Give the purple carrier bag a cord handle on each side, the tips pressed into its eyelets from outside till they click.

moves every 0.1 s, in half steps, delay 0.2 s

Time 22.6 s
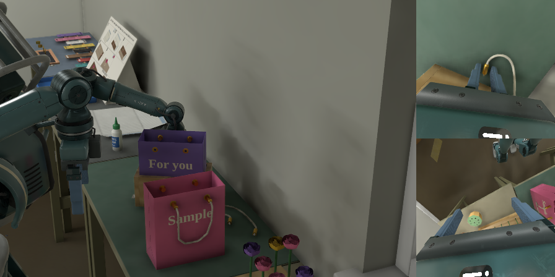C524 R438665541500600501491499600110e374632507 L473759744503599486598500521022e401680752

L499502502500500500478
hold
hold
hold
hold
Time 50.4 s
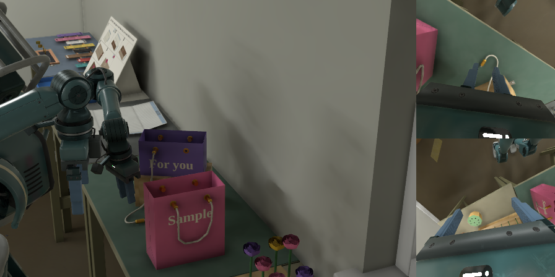C524 R438665541500600501491499600110e374632507 L444742676510599507443500582032e415679743

L508534507499508497500
L502516501
L500504500
hold
hold
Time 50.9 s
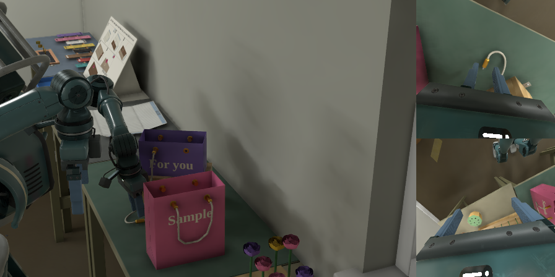C524 R438665541500600501491499600110e374632507 L448752679513599507451500587032e414683744

L500510500500500500496
L500520500500500500493
L502528501
L502532501
L500528500
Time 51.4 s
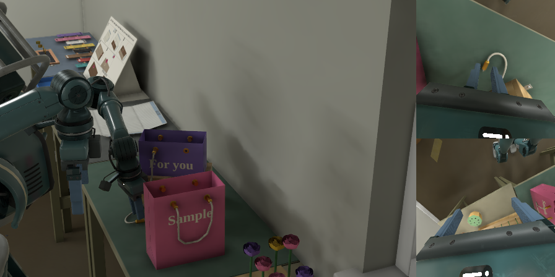C524 R438665541500600501491499600110e374632507 L448755679512599507451500587025e415685744

L500520500e505502496
L500510500
hold
L500504500500500500475
hold
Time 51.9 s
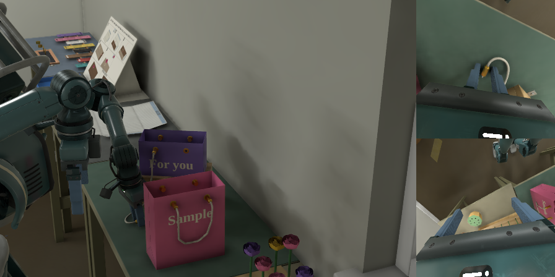C524 R438665541500600501491499600110e374632507 L448760679513599507451500587025e415686743

hold
hold
hold
hold
hold
hold
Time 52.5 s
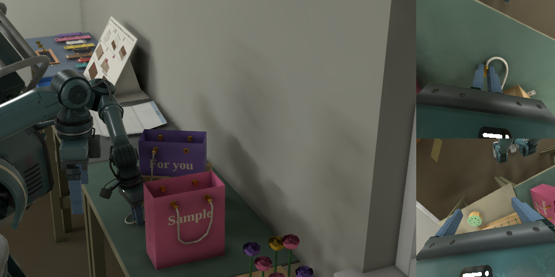C524 R438665541500600501491499600110e374632507 L448760679512599507451500587010e415686743

hold
L501490498499496502500
L498476499499492502500
L484452495500484500500
L469432489500476500500
L465424481500470500500
L471424478500466500500
L503428479500464500500
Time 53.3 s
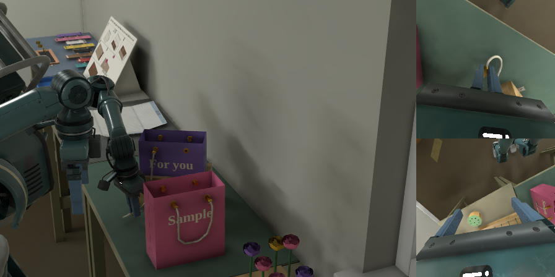C524 R438664541500600501491499600110e374632507 L444748677511599508439500579010e415681743

L536430482500464500500
L563436484500466500500e532462466
L578440486500468500500
L586442493500466500500
L585448502500466500500
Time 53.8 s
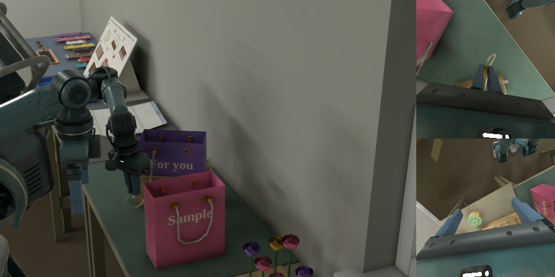C524 R438665541500600501491499600110e374632507 L451729672508599512417500555010e423671736

L586454516500466500500
L581460532501466498500
L570472555501468498500
L557484573501470498500
L542494574501478498500
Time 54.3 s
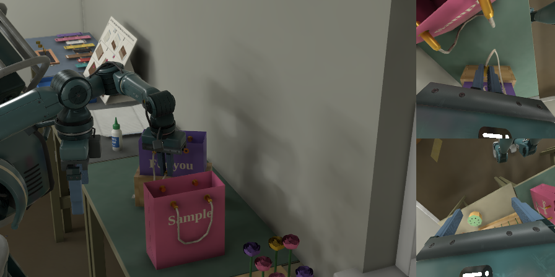C524 R438665541500600501491499600110e374632507 L473716677503599513404499526010e427667730

L528498563501486498500
L515500546500492500500
L508500533
L504500516
hold
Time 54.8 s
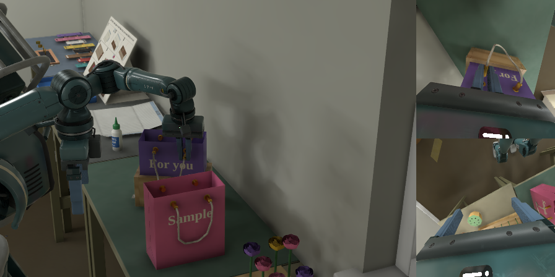C524 R438665541500600501491499600110e374632507 L481715693501599513401500511010e424668734

hold
hold
hold
hold
hold
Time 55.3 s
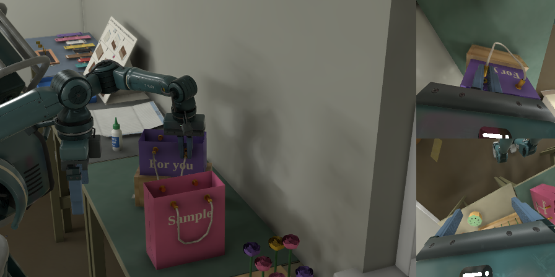C524 R438665541500600501491499600110e374632507 L482715694501599514401500511010e424668735

L495498504
L492498509
L496498511e490492508
L501498510
L501500510
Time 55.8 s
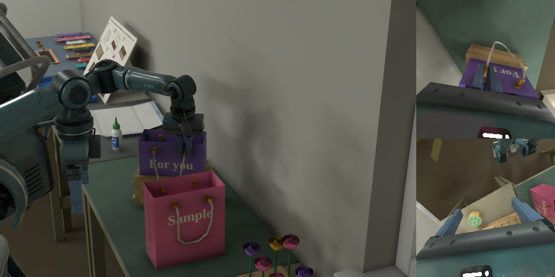C524 R438665541500600501491499600110e374632507 L481715696501599514401500511010e422668736

L502502513
L501500517
L502500520
L503500527503498499500
L504500533505498499500
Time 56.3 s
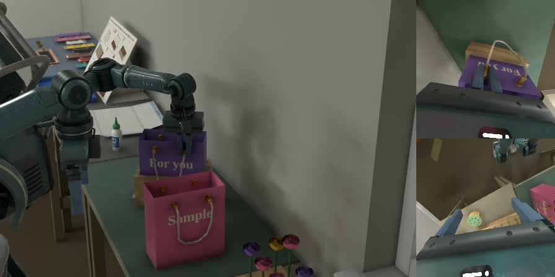C524 R438665541500600501491499600110e374632507 L481714698501599513401500512010e421668737

L504500540
L504500537507498500500
L505500538
hold
hold
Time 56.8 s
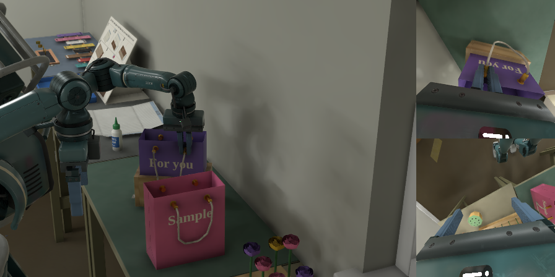C524 R437665540500600501491499600110e374632507 L481714700501599512401500512010e420668738

L504500525508496498500
L502500513505496499500
L500500504
L499500497
L497502493
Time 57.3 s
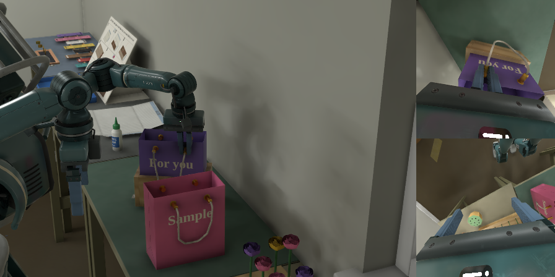C524 R438665541500600501491499600110e375632507 L481714700501599512401500511010e420668738

L498502492
hold
L500500496
hold
hold
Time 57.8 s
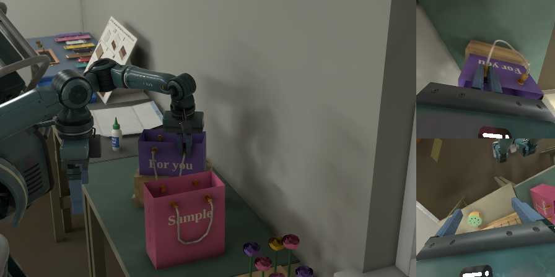C524 R438665541500600501491499600110e374632507 L481715699501599514400500510010e421668737

L501500503498502499516
L500500504
L500500504500500500500
hold
hold
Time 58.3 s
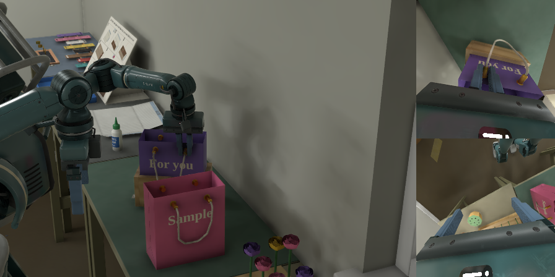C524 R438665541500600501491499600110e374632507 L481715699502599514401500511023e421668737

hold
hold
hold
hold
hold
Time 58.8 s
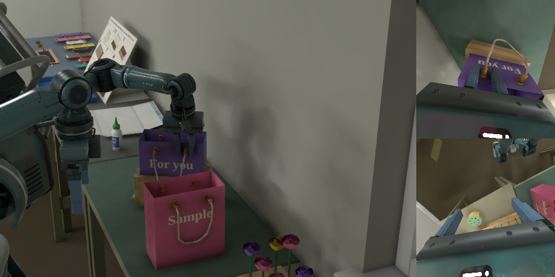C524 R438665541500600501491499600110e374632507 L481715699502599514401500511026e421668737

hold
L500488496500500500506
L499472490500500500522
L499450478
L496432467500500500528
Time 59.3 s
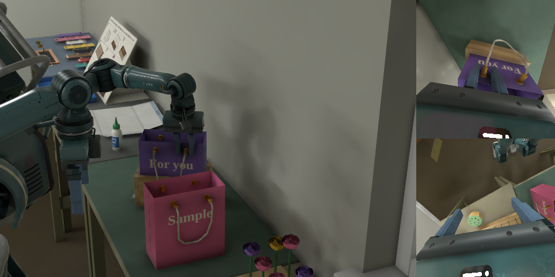C524 R438665541500600501491499600110e374632507 L481712698502599514401500511037e421667736

L495428457e510448471
L494432455500500500516e506436466
L495450465e505452473
L497470477e501470482
L499488490e499480490
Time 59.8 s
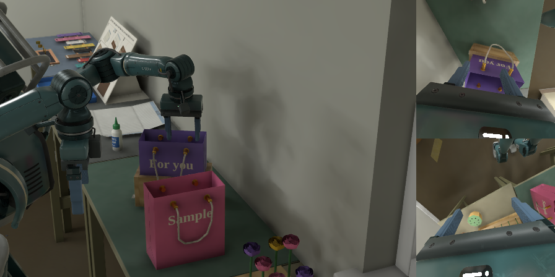C524 R438665541500600501491499600110e374632507 L480696688502599514401500511071e424655729

Le499494497
hold
L500500500
hold
hold
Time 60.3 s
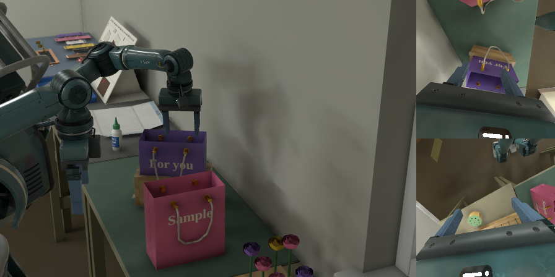C524 R438665541500600501491499600110e374632507 L480693686502599514401500511071e424653728

hold
hold
hold
hold
hold
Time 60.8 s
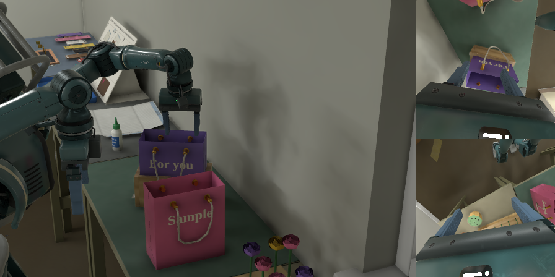C524 R438665541500600501491499600110e374632507 L480693686502599514401500511071e424653728

hold
hold
hold
hold
hold
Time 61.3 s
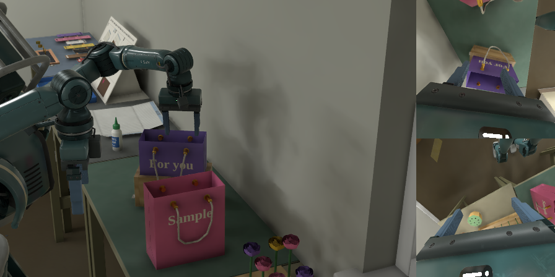C524 R438665541500600501491499600110e374632507 L480693686502599514401500511071e424653728

done
